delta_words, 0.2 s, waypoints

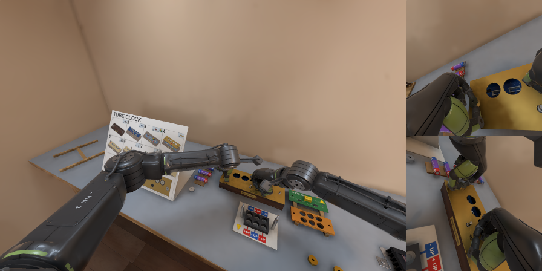R 223 496 393, -2 100 3, -33 -4 94, 0, tips 18 40 101, 20 55 102, 6 44 72, -10 41 64, -22 40 58. L 99 490 464, 0 100 0, -5 0 -100, 6, tips 18 -31 106, 18 -61 108, 6 -44 65, -10 -41 57, -21 -40 52. Base. Camera 1326, 0 52 86, 100 0 0

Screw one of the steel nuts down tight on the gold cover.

R right 2 down 24 near 7 tipnear 2 tipright 1 open 2t500495505i499504506m500500499r500500500l500500500 L right 1 down 1 away 2 cw 5 close 6t499496497i501507497m500500499r500499499l500500499
